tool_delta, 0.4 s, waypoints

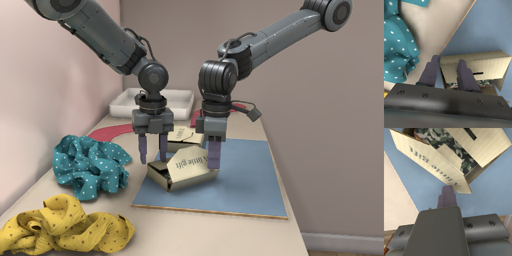R 63 355 788, 0 100 0, 9 0 100, 0. L -88 365 839, 0 100 0, 96 0 29, 39. Base. Camera 422, 1 32 95, 100 -3 0

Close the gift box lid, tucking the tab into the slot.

R512513504499501501500 L499499504501500500499 B500500500
